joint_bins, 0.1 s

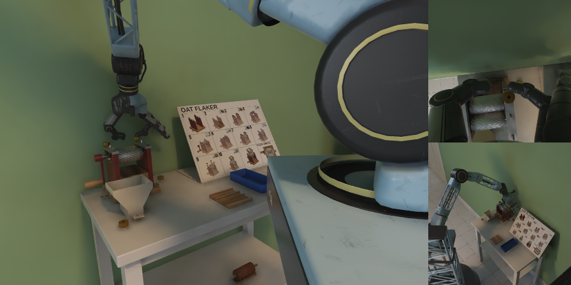R joints 26 45 -33 91 37 30 75, 601 -639 971, 20 -35 -92, -87 -50 0, 32, tips 0 -28 158, 30 122 160, 0 26 160, -30 123 159. Torso joints 506. Base. Camera 216 295 1155, 9 -97 -22, -100 -9 -4

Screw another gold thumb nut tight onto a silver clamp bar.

127 125 128 133 128 125 127 53 128 128 128 128 128 128 128 128 128 128 128 128 128 128 128 128
